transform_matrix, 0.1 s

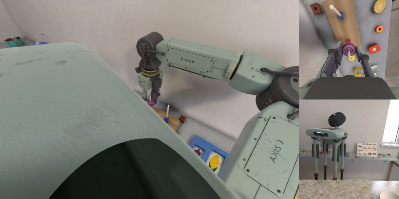R 437 411 130, 0 0 -100, -100 -9 0, 38. Base. Camera 202 68 551, 40 59 -70, 83 -56 0
matrix: 0.087 -0.996 -0.004 0.437 -0.996 -0.087 -0.001 0.411 0.001 0.004 -1.000 0.130; gripper: 0.038
base: 0.000 0.000 0.000

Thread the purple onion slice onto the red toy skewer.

matrix: 0.086 -0.996 -0.004 0.437 -0.996 -0.086 0.002 0.411 -0.002 0.004 -1.000 0.105; gripper: 0.029
